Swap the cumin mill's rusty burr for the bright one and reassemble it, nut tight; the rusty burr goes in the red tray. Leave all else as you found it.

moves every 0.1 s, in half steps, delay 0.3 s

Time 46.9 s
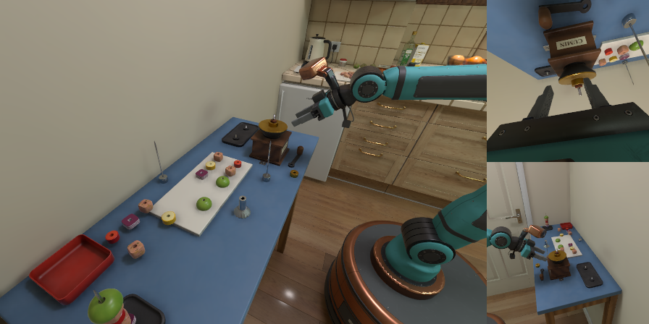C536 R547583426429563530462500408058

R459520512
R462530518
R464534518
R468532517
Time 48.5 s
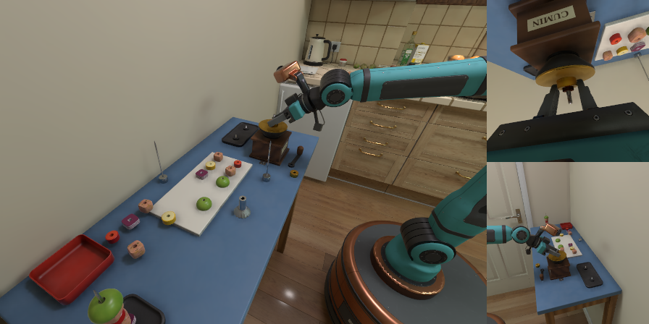C536 R527587429432564535454500411035

R502484500
R502468500
R502452500
R502444500
R502442500
R504440501
R511438504500502502500
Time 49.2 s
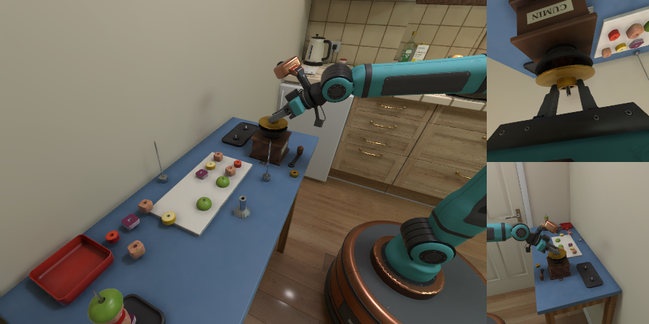C536 R527582429432564535454500411035

R520440513
R541454530500504502500
R562476549500504500500
R588504570500506500500
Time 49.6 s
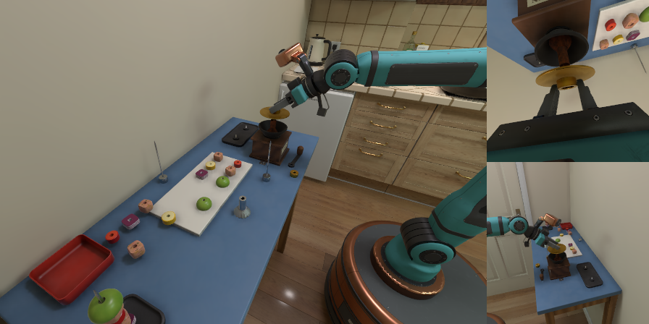C536 R528573429432564535454500411035

R604534583500508500500
R611562588502510500500
R606586585502510500500
R592608575502510500500
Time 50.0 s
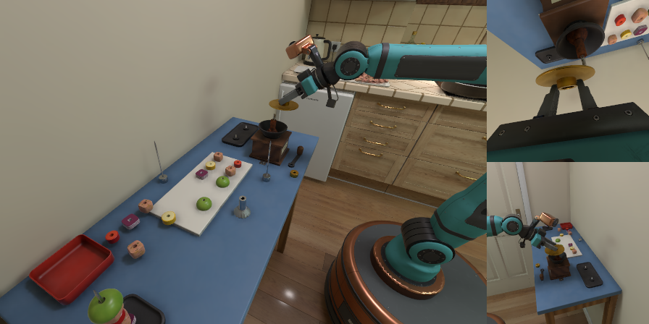C536 R538570438432564537452499412035

R578628563500510500500
R560642545500510498500
R543648532500510498500
R527634518500508498500
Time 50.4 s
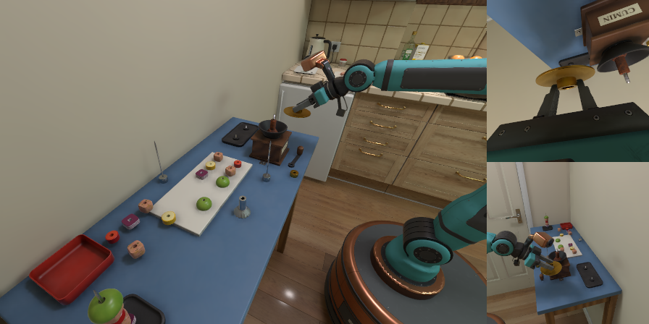C536 R554584451434563540448500415035

R515610508
R509576503
R504552499
R502528500
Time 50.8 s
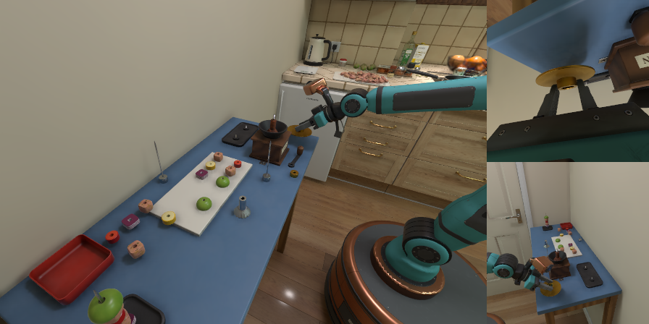C536 R560605456436564543444500417035

R502512498
hold
hold
hold
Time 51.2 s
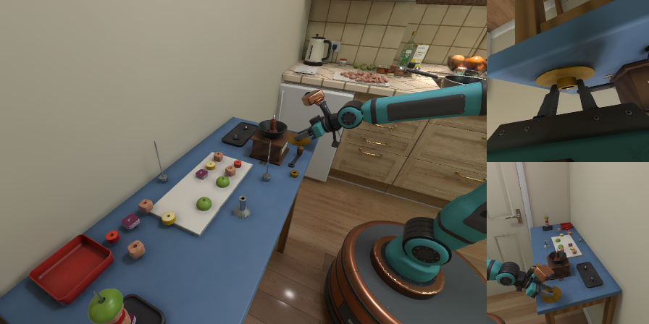C536 R561617457437564544443500418035

R502500500500500500518
hold
hold
hold
R502492498
